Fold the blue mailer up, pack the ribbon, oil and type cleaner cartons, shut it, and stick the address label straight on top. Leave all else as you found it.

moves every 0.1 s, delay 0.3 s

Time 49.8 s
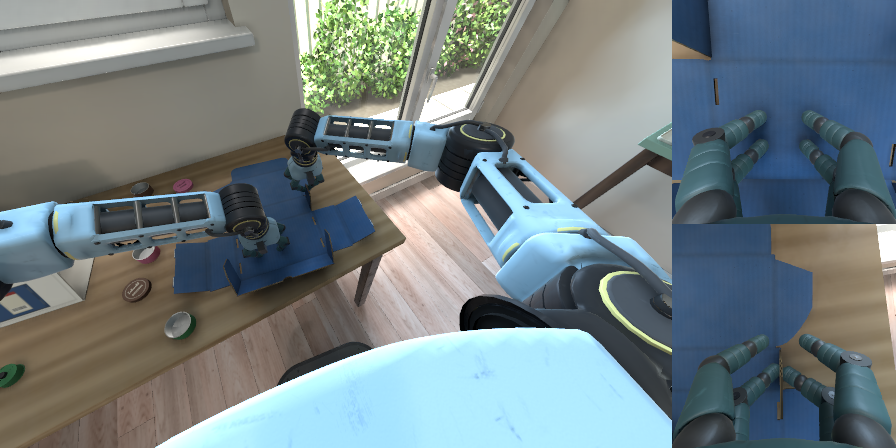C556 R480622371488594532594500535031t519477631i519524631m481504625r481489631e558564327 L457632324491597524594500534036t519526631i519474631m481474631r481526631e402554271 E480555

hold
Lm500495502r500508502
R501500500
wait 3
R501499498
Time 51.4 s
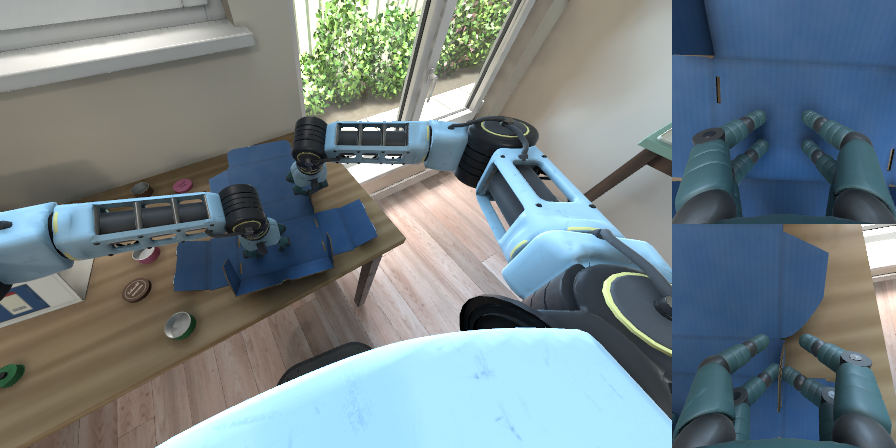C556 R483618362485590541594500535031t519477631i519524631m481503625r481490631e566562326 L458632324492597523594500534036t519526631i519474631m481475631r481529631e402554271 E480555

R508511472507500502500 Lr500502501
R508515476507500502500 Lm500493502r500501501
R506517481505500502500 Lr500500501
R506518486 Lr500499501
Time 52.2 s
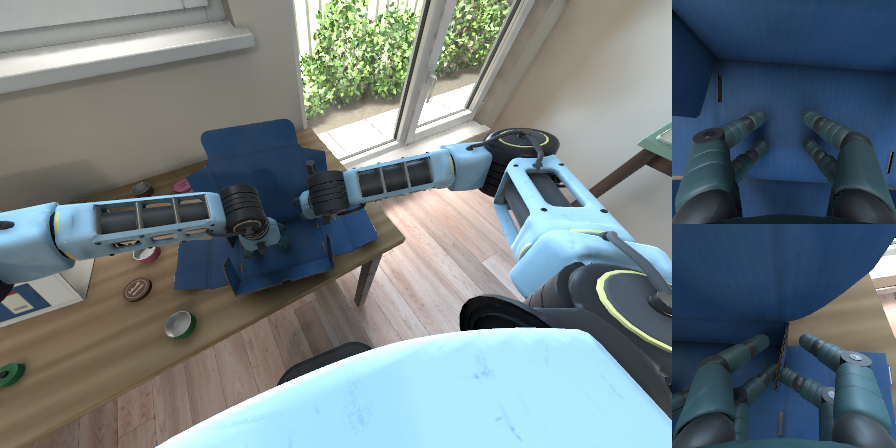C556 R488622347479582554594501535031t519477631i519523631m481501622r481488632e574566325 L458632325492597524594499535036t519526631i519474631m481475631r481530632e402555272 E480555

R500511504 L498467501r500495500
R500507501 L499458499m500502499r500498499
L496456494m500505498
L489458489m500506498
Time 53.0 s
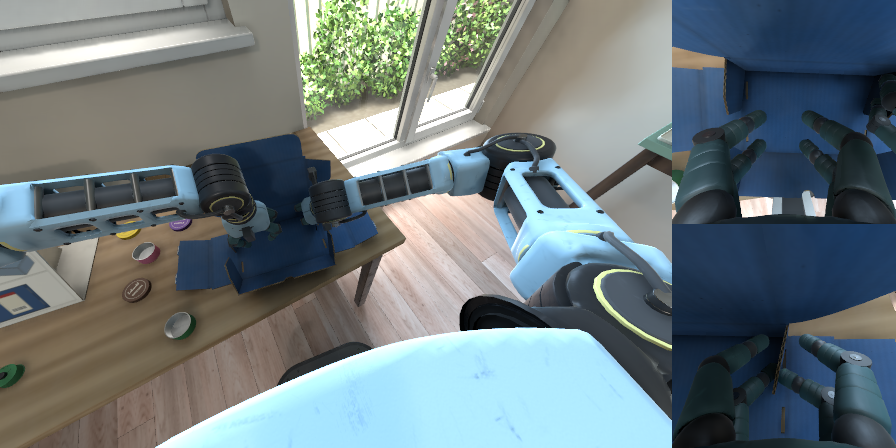C556 R488625346479582554594501535031t519477631i519524631m481500621r481487632e574567324 L454613321491596525594500534036t519526631i519474631m481473631r481526631e396545265 E480555

L472511473e479503468
L485520486
R501504501500500499500 L496524495
L500523499
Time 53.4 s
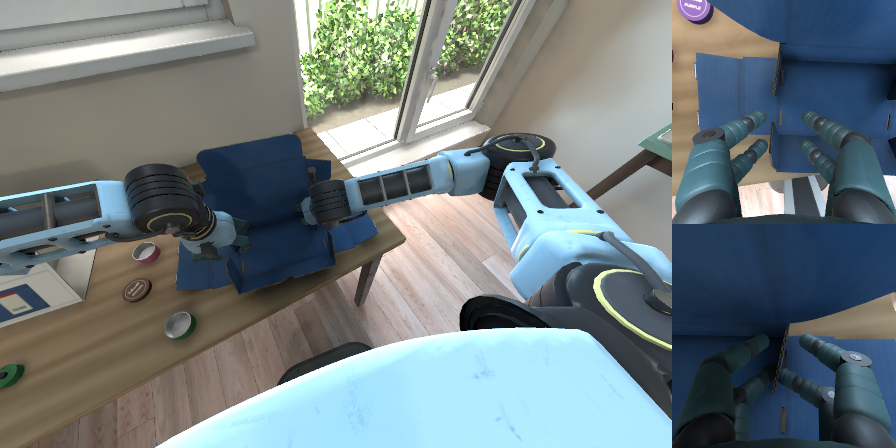C556 R488625346479581554594501535031t519477631i519523631m481500621r481487632e575567324 L441611309492596525594499534036t519526631i519474631m481474631r481526631e386545251 E480555

L501517499
L501510500
L501505500
hold
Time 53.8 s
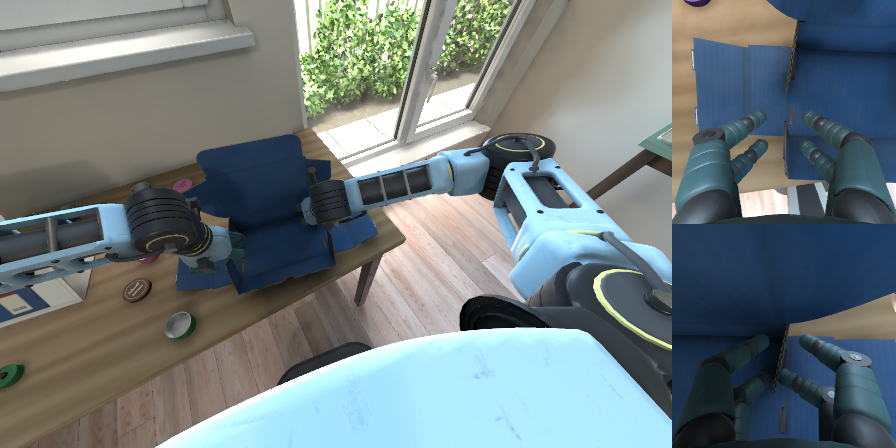C556 R488625346479582554594501535031t519477631i519523631m481500621r481487632e575567324 L440619308491597524594500534036t519526631i519474631m481474631r481526631e385548251 E480555

hold
hold
hold
hold
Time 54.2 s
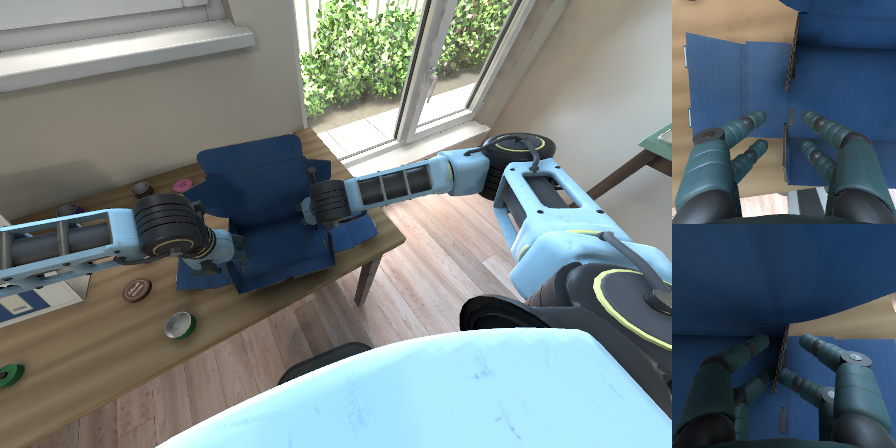C556 R488625346479582554594501535031t519477631i519523631m481500621r481487632e575567324 L440620308491597524594500534036t519526631i519474631m481474631r481526631e385549251 E480555

hold
L500500500
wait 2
Lt500502500i500498500m500506502r500493501
Lm500515496r500491500
Lt500502500i500498500r500491500
Lm500514496r500489499
Lm500514494r500489498
Lm500513494r500489498
Lm500513493r500492498
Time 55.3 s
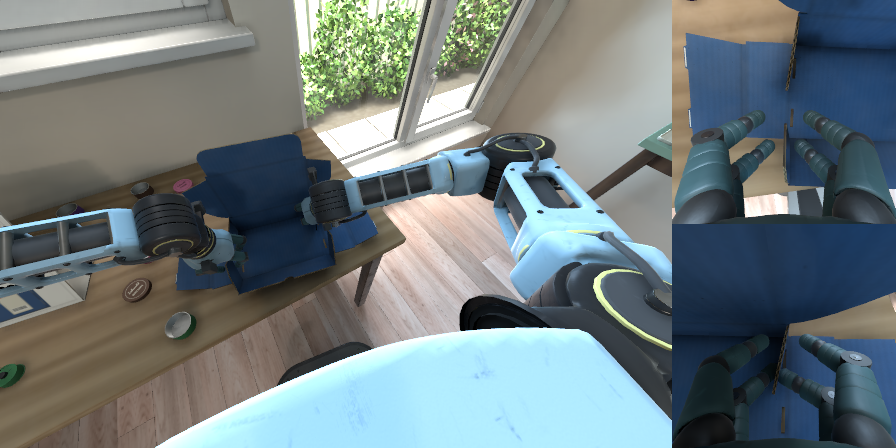C556 R488625346479582554594501535031t519477631i519523631m481500621r481487632e575567324 L440620308491597524594500534039t519528631i519472631m481486628r481518632e385549251 E480555

Lm500513493r500490497
Lm500513492r500488495
Lr500487494
Lr500486494
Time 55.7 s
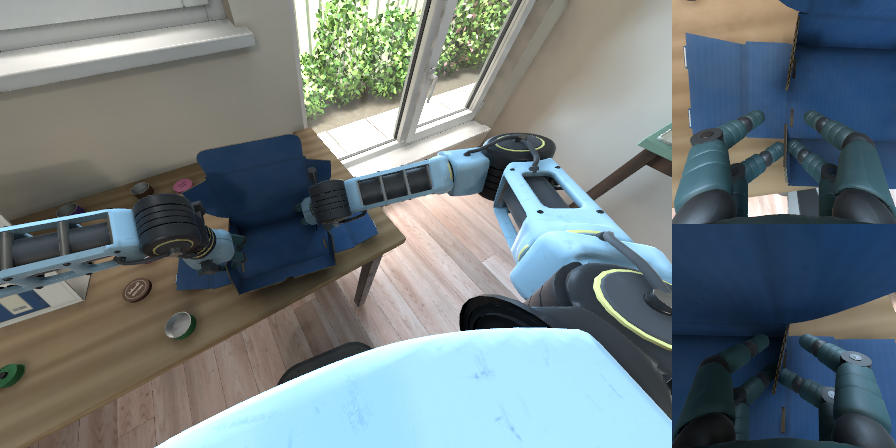C556 R488625346479582554594501535031t519477631i519523631m481500621r481487632e575567324 L440620308491597524594500534040t519528631i519472631m481495625r481511631e385549251 E480555

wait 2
L500503508500502500500
L500507517500503500500
L498511522
L497514521
L496516517
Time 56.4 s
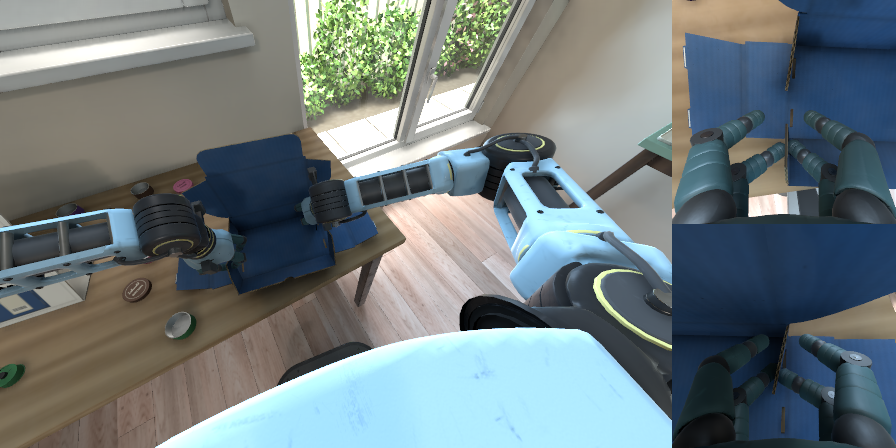C556 R488625346479581554594501535031t519477631i519524631m481500621r481487632e575567324 L440621310492597525594500533040t519528631i519472631m481496625r481511631e386549252 E480555

L496517513
L497516510
L498514507
L499510504
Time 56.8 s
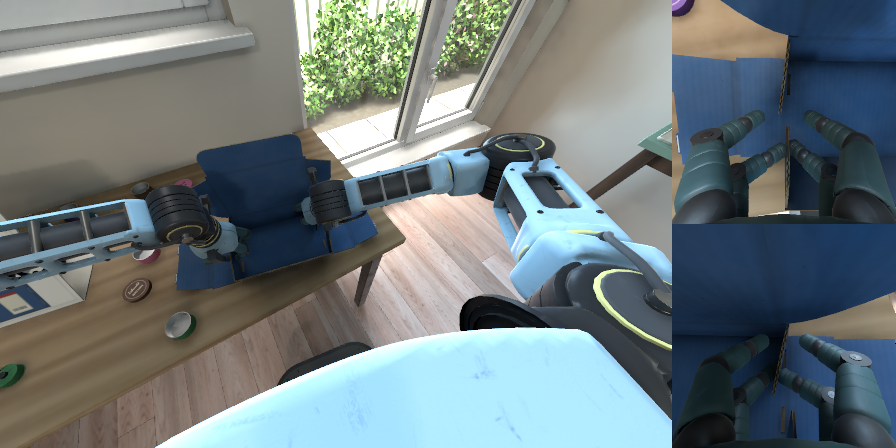C556 R488625346479581554594501535031t519477631i519523631m481500621r481487632e574567324 L439625317492597524595500532040t519528631i519472631m481497624r481511631e388551256 E480555

L499507502
hold
hold
hold
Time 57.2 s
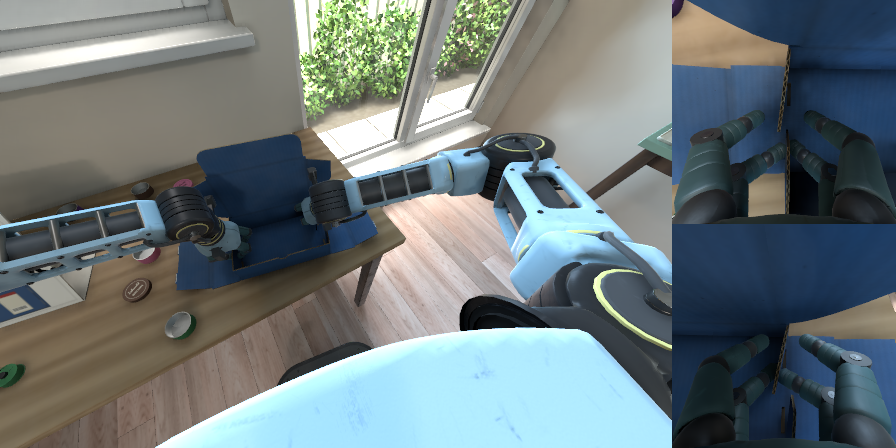C556 R488625346479581554594501535031t519477631i519523631m481500621r481487632e575567324 L438629319492597524595500532040t519528631i519472631m481497624r481511631e389553257 E480555

Lt500492500i500508500
Lt500486500i500511499
Lt500486500i500515496
L500502499500500501500t500485499i500514496
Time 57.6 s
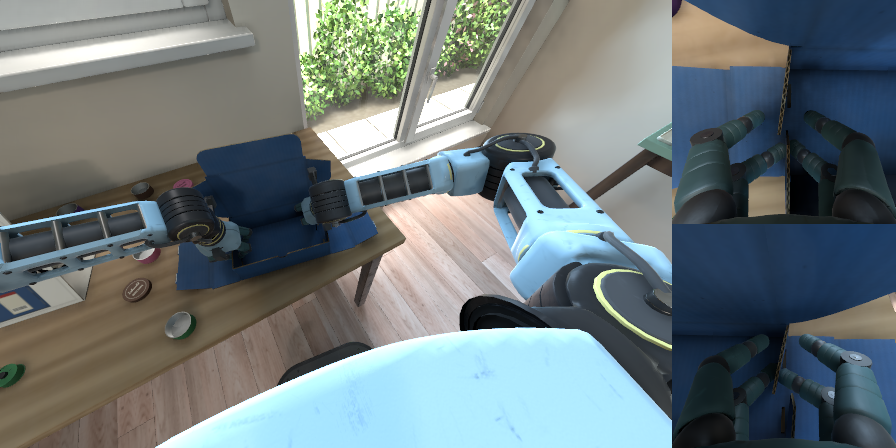C556 R488625346479581554594501535031t519477631i519523631m481500621r481487632e575567324 L438629319492597524595500532037t519527631i519473631m481497624r481511631e389553257 E480555

Lt500489499i500514495
Li500514494
Li500513493
L501502500t500498499i500513493
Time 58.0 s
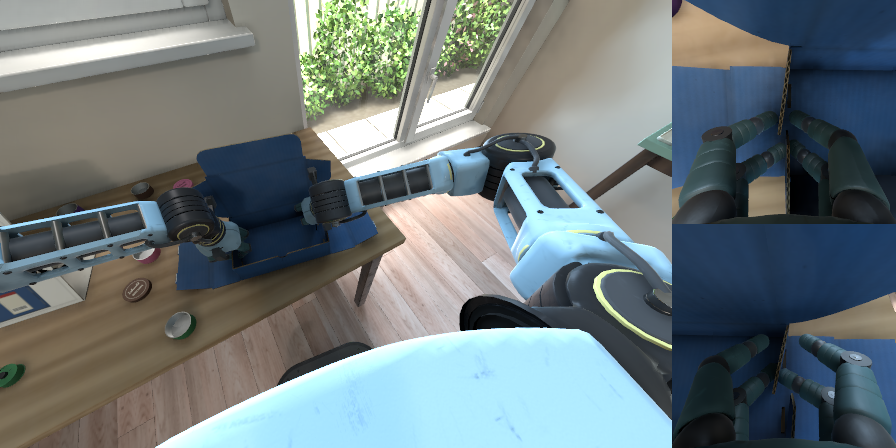C556 R488625346479582554594501535031t519477631i519523631m481500621r481487632e575567324 L438629319492597524595500532001t519507631i519490627m481497624r481511631e389553257 E480555

hold
hold
hold
hold
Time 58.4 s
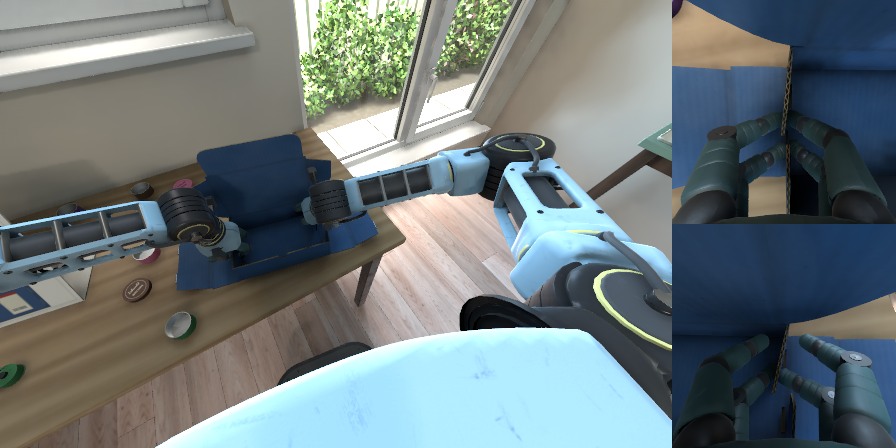C556 R488625346479582554594501535031t519477631i519523631m481500621r481487632e575567324 L438629319492597524595500532000t519508631i519493626m481497624r481511631e389553257 E480555

Rm500496498r500508497 L501503499
R501502500m500499500r500499500 L501504499
R500501500t500498500i500502500m500502500r500498500 L501506499
R500499500t500495500i500505500m500504501r500496500 L501507499t500496498
R500497500t500489500i500511500m500519505r500485499 L500509499t500493497
R500496500t500479500i500521500m500541508r500469498 L500510499t500490496i500509495
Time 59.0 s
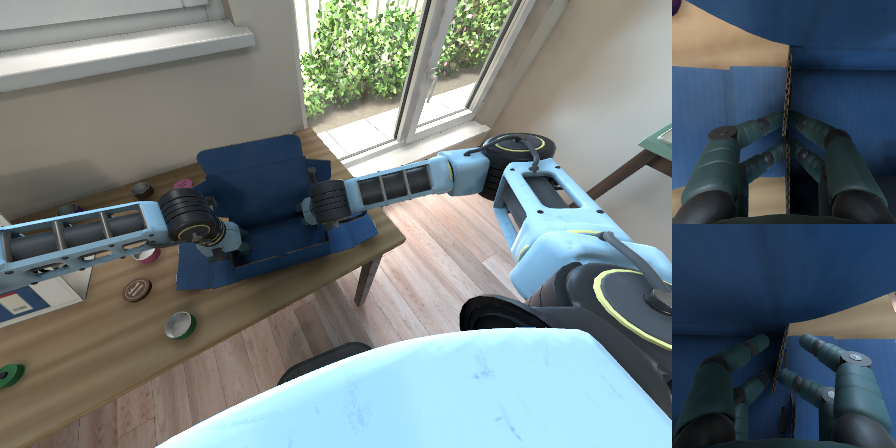C556 R488625346480582554594500535031t519477631i519524631m481500621r481485632e575567324 L438629319492597524595500532000t519508631i519494625m481497624r481511631e389553257 E480555

R500496500i500518500m500538508r500472499 L500510499t500488496
R500495500t500489500i500512500m500528505r500482499 L500511499t500486495
R501488499 L499511498t500484495
R504480498m500506501 L499511498
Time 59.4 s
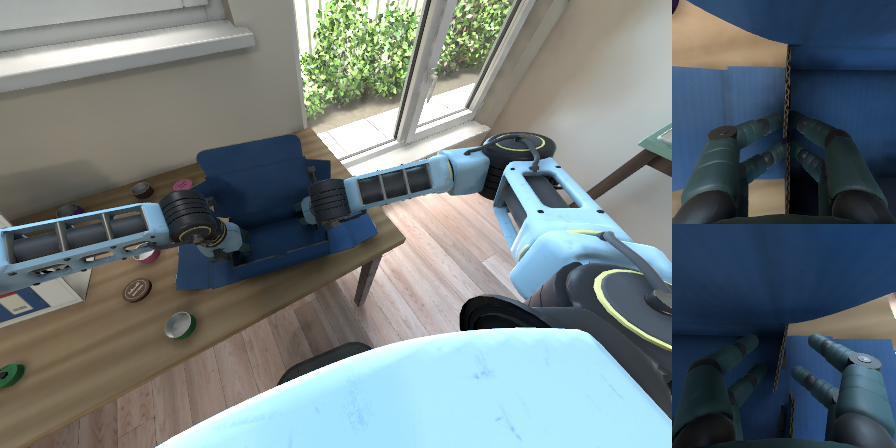C556 R488624347480582554594500535066t519458631i519540632m481531629r481462632e574567324 L438630320492596525595500532000t519507630i519494625m481497624r481510631e389554257 E480555

R511473497497500501500m500503500
R520472498494500503500m500502500
R532479500488499506500
R541487502484499508500
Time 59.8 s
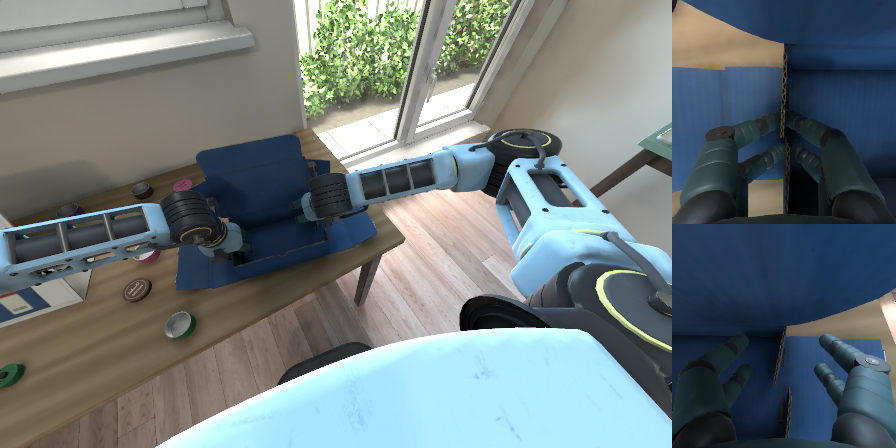C556 R490619346480582554594501535074t519455631i519545632m481543631r481455631e576564324 L438630320492596526595500531000t519505631i519491625m481497624r481510631e388554257 E480555

R549493504481499509500
R552497506479499510500
R552503506479498510500
R548511506480498509500
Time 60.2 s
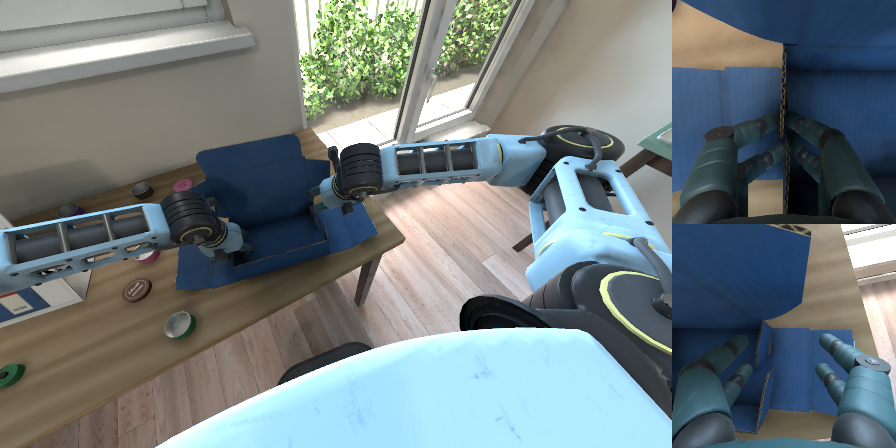C556 R505613346471588537592516534074t519455631i519545632m481544631r481455631e593561316 L438630320492596526595500531000t519504631i519491625m481497624r481510631e388554257 E480555

R535523505483498506500
R520534503487498502500
R504540501491498499500
R494538499494499498500
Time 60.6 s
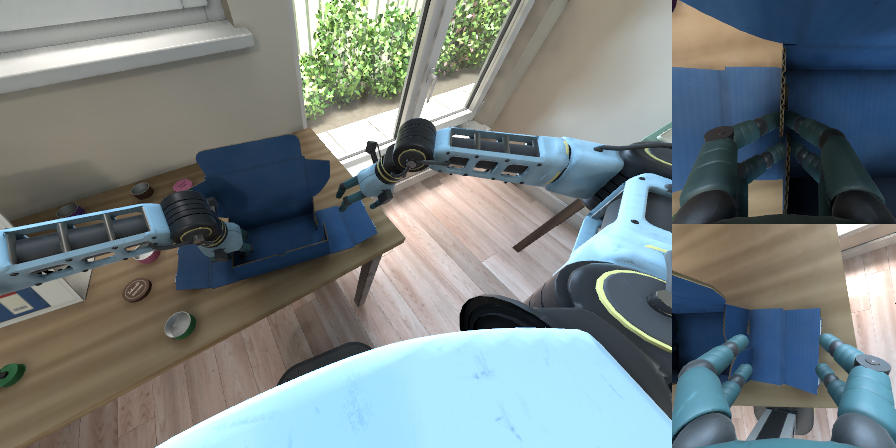C556 R520618348461591515589533531074t519455631i519545631m481544631r481455631e607559304 L438630320492596526595500531000t519504631i519491625m481497624r481510631e388554257 E480555

R484524495497499497500e485506515
R476509492501500495500
R470497489506501491500
R469493488511502488500
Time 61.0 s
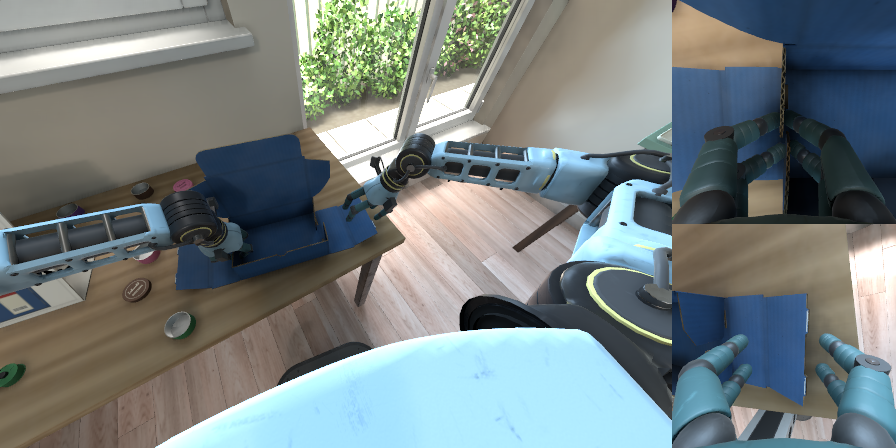C556 R518629347463592508589533530074t519455631i519545631m481544631r481455631e604562306 L438630320492596526595500531000t519504631i519491625m481497624r481510631e388554257 E480555

R470492489512502485500
R472493490512501483500
R475494492510500480500i500498500
R477494493509500479500
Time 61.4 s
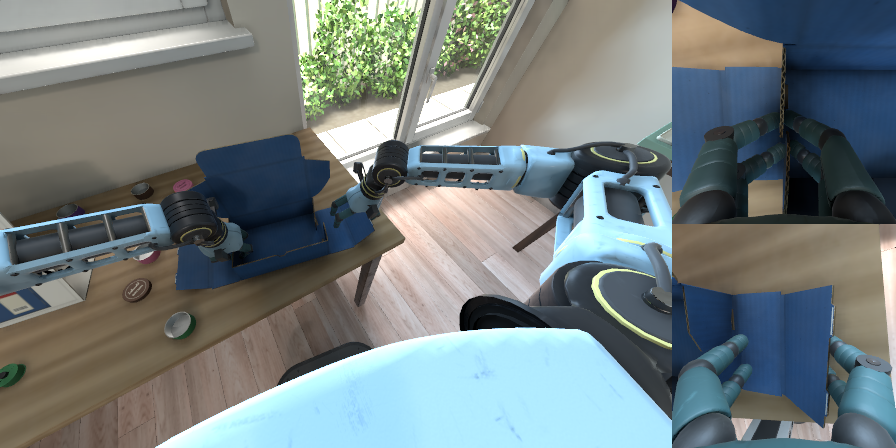C556 R508627343477595519593517531076t519455631i519546631m481545631r481455631e596563314 L438630320492596526595500531000t519504631i519491625m481497624r481510631e388554257 E480555

R478491493508500478500r500499500
R479489493508500479500i500497500
R478486493507500480500r500499500e445489516
R477484492506500483500i500496500
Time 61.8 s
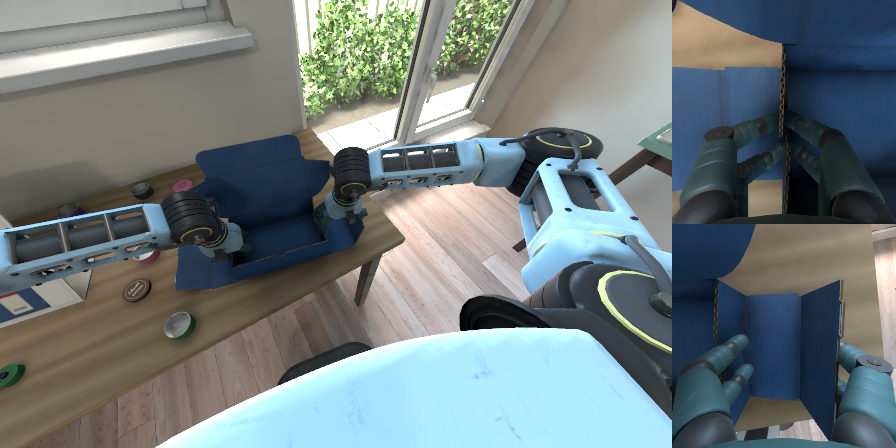C556 R502625341497596528595494532076t519455631i519547631m481545631r481456631e579563323 L438630320492596526595500531000t519504631i519491625m481497624r481510631e388554257 E480555

R476483492503500492500r500498500
R476482492500500501500
R477482492497500510500
R478483492495500514500i500496500r500499500
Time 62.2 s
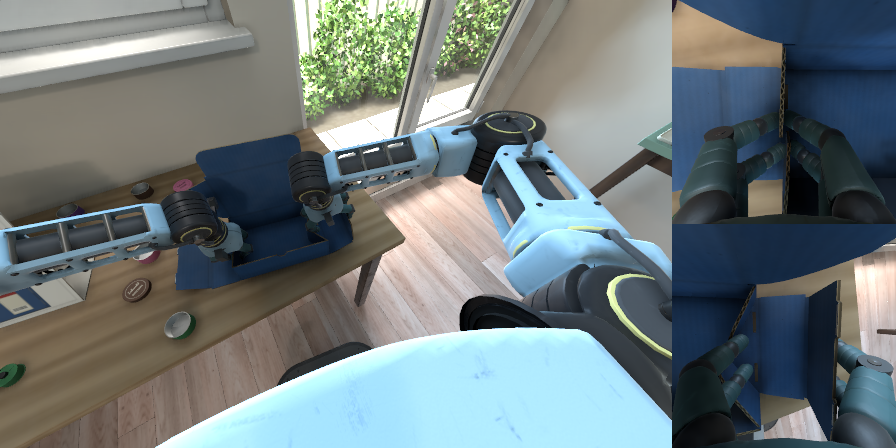C556 R496620339515592535591473531075t519455631i519546631m481546631r481455631e562559327 L438630320492596526595500531000t519504631i519491625m481497624r481510631e388554257 E480555

R477485492494500517500
R476488492494500517500m500496500r500501500
R475493491495500513500
R475497491i500499500m500495501
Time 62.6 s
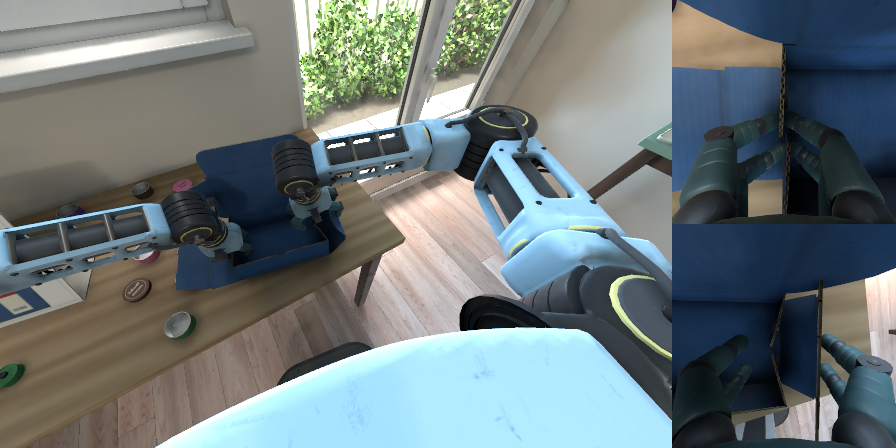C556 R487614336500595530594490532073t519455631i519544631m481548631r481454631e562559327 L438630320492596526595500531000t519504631i519491625m481497624r481510631e388554257 E480555

R481500494i500502500m500494501
Rm500493501
R495502499m500492501
R500502500m500491501
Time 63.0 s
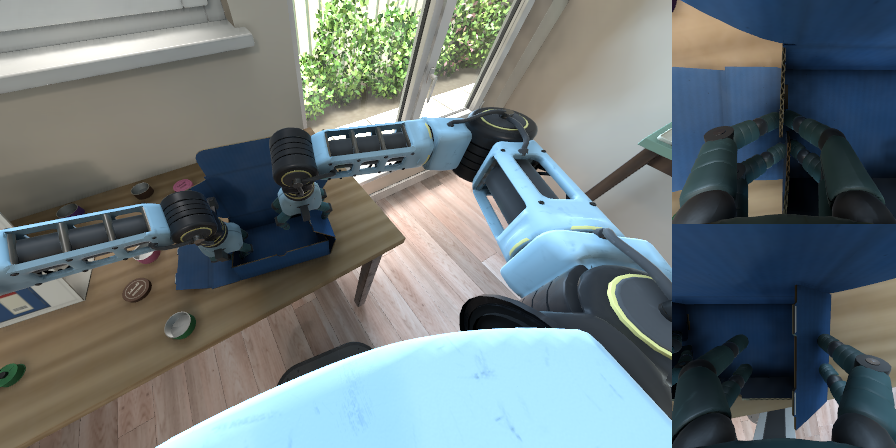C556 R480612334492596527595499532072t519455631i519543631m481549631r481455631e560559328 L438630320492596526595500531000t519504631i519491625m481497624r481510631e388554257 E480555

R512503504m500490501
R526504509500500501500m500490501
R538503513499500503500m500491500
R543502515498500505500m500495500
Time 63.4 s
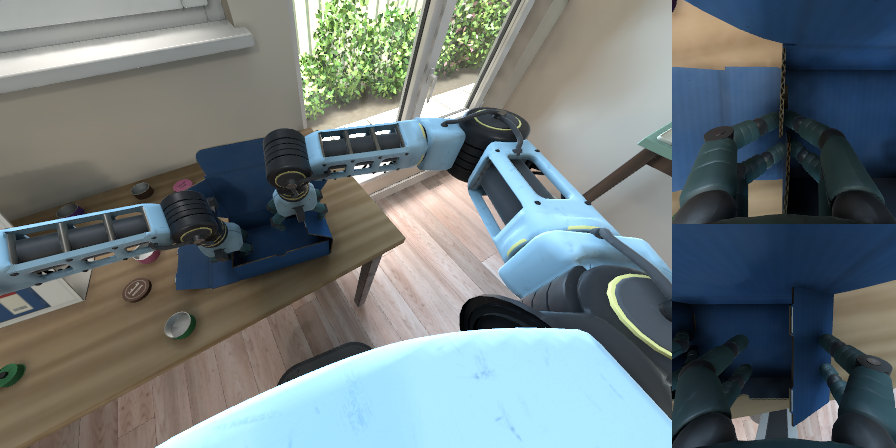C556 R480612334492596527595499532073t519455631i519544631m481546631r481455631e560559328 L438630320492596526595500531000t519504631i519491625m481497624r481510631e388554257 E480555

R546499516497500508500m500498500
R545496515496500511500
R541493514495500515500m500503500 L497509498
R535491512494500517500m500505500 L497506498
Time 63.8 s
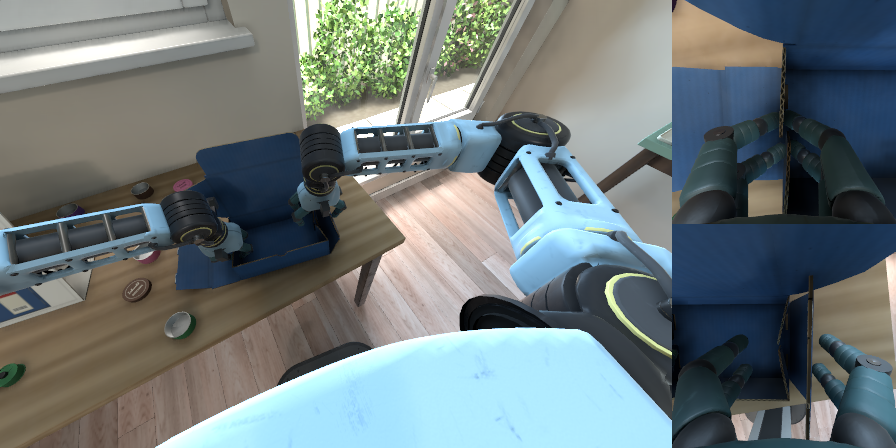C556 R494613338486596525595505532074t519455631i519544631m481539631r481455631e578560324 L438630320492596526595500531000t519504631i519491625m481497624r481510631e388554257 E480555

R528490510493500518500 L497503498
R523490508493500519500m500504500 L497501498
R521489506493500519500 L498500498
R520489506494500519500 L498499498
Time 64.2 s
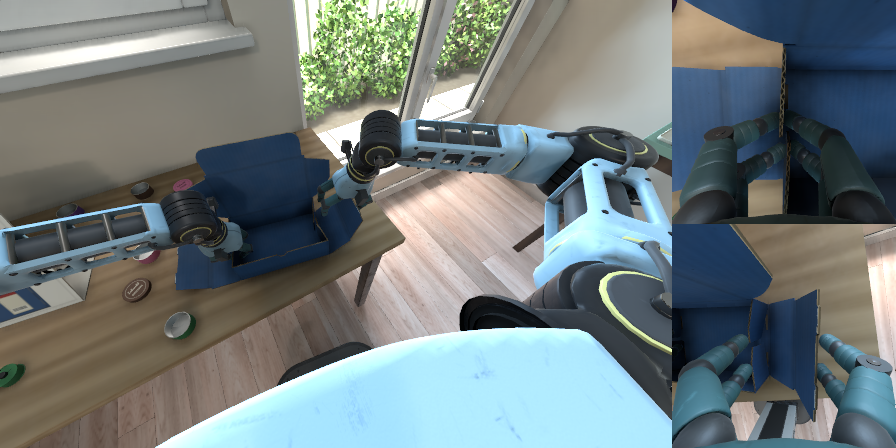C556 R508609343465592517591529531074t519455631i519545631m481543631r481455631e598560312 L438630319492596525595500531000t519504631i519490626m481497624r481510631e388553257 E480555

R520489506494501518500
R518491505495501517500
R513493503496500512500
R508496502498500508500
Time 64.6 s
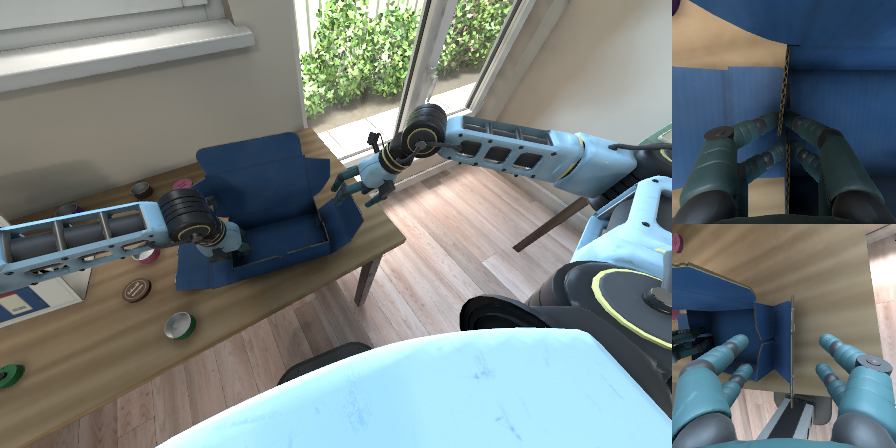C556 R515605345445583511582550528074t519455631i519545631m481545631r481455631e610558301 L438629319492597524595500531000t519503631i519490626m481497624r481511631e388553256 E480555

hold
hold
hold
hold
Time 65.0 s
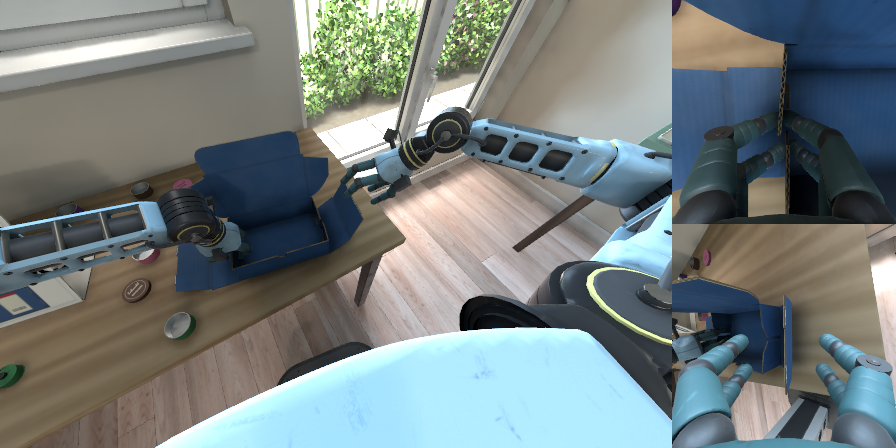C556 R517604346438578509577559526074t519455631i519545631m481545631r481455631e613557296 L438629319492597524595500532000t519503631i519490626m481497624r481511631e388553256 E480555

hold
R499500498
hold
R499500498
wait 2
Rt500517500i500486500m500485500r500515500
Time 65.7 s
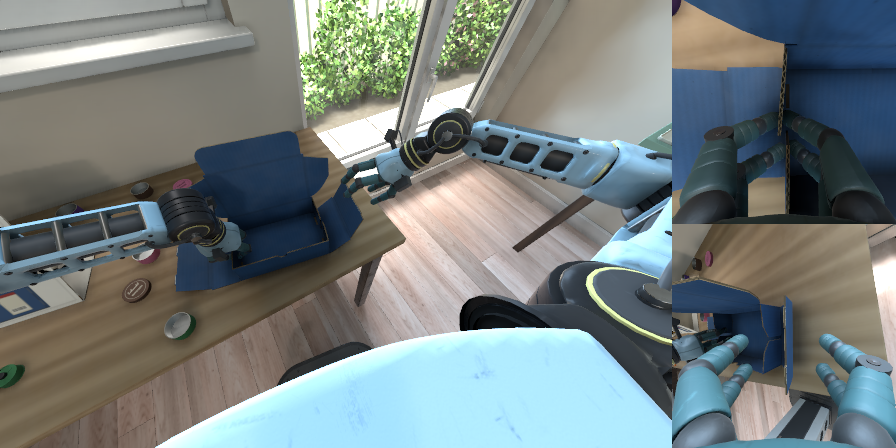C556 R517604345438578509577559526074t519455631i519545631m481545631r481455631e614557296 L438629319492597524595500532000t519503631i519490626m481497624r481511631e388553256 E480555

Rt500522500i500489501m500488501r500514500
Rt500521499i500485499m500485499r500514500
Rt500513499i500485498m500485498r500512500
Rt500506500i500485498m500485498r500511500
Ri500485497m500485497r500510500
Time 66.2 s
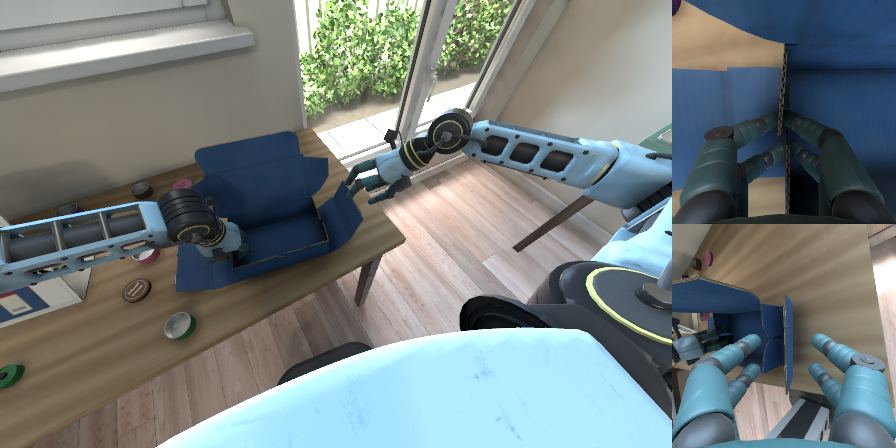C556 R517604345438578509577559526044t519474631i519534631m481534632r481467631e614557296 L438629319492597524595500532000t519503631i519490626m481497624r481511631e388553256 E480555

Ri500486496m500486496
Ri500486495m500486495
Ri500486495m500486495
Ri500487494m500487494
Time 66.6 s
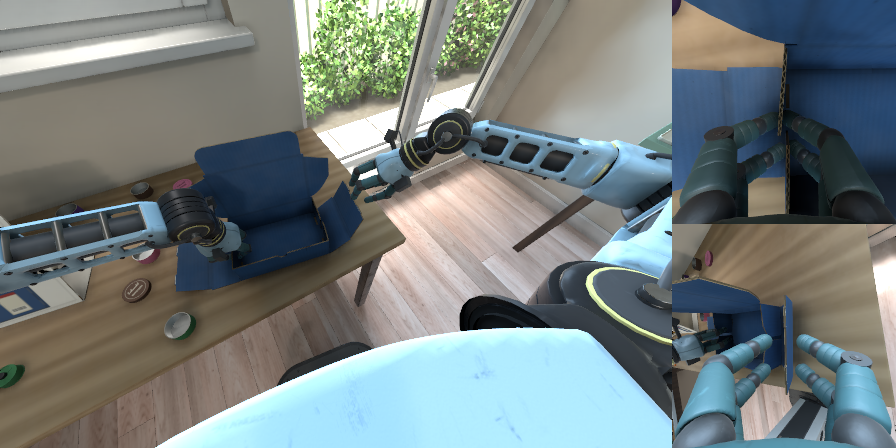C556 R517604345438578509577559526021t519480631i519517628m481517629r481479631e614557296 L438629319492597524595500532000t519503631i519490626m481497624r481511631e388553256 E480555

Ri500487493m500487493
Ri500488493m500488493
Ri500488492m500488492
R501501499499499501500i500489491m500489491
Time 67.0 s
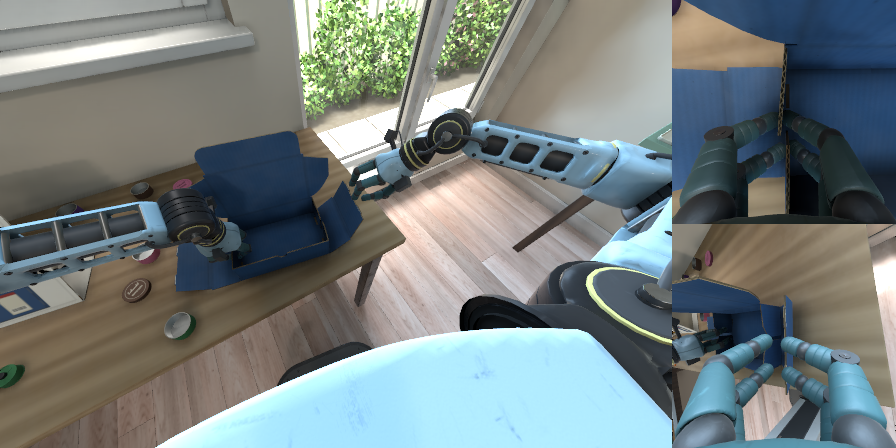C556 R517604345438578509577559526003t519480631i519500621m481499621r481480631e614557296 L438629319492597524595500532000t519503631i519490626m481497624r481511631e388553256 E480555

R509511501495497506500i500489491m500489491 L500503499
R518522503491495511500i500490490m500490490 L500506499
R521531504489494516500i500491490m500492491 L500508499
R515532504490495517500m500494492 L500510499
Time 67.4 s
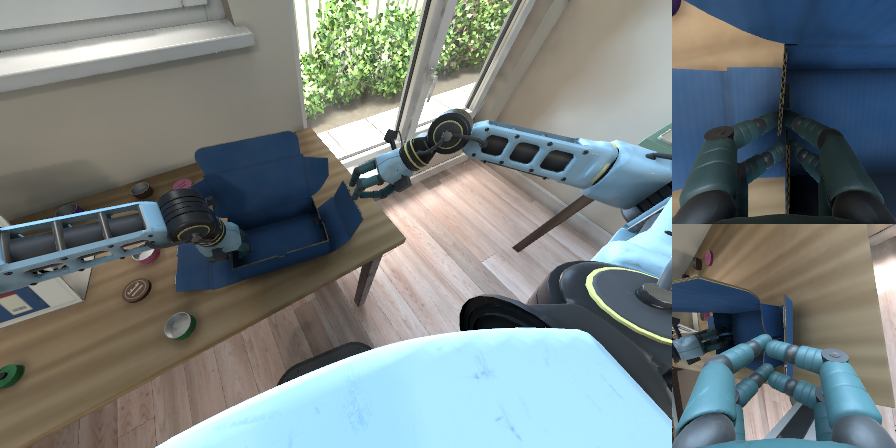C556 R518605345436577506575560526000t519480631i519488613m481488613r481480631e614557295 L438629319492597524595500532000t519503631i519490626m481497624r481511631e388553256 E480555

R502529500492497515500i500495493m500496493 L499511499
R488521496495499512500i500496493m500497493 L499512499
R477507492497500508500m500497493
R471494490499500505500i500497493m500497493
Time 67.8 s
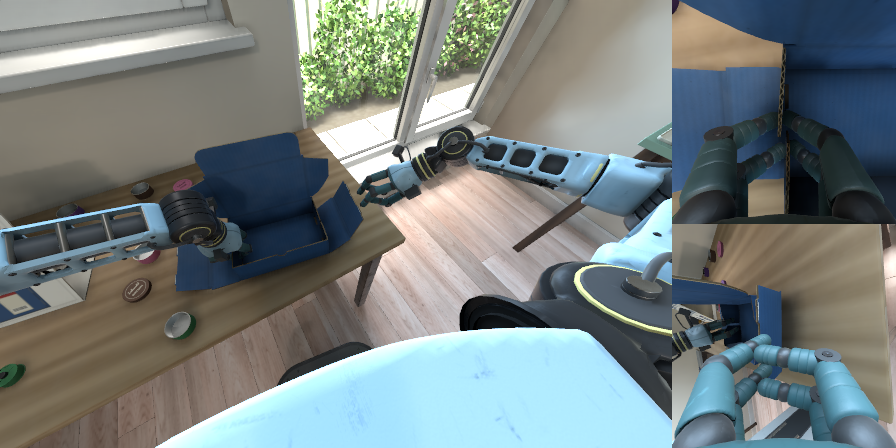C556 R523615347423563493561576522000t519479632i519482606m481482605r481478632e613560295 L438630320491596525595500532000t519503631i519490626m481497624r481510631e388554257 E480555

R469487489499500503500i500497493m500498493
R467485489499500502500i500497493m500498494r500503499
R466489489499500502500i500497493m500499494r500504499
R465494488499500502500i500498493m500499494r500505498
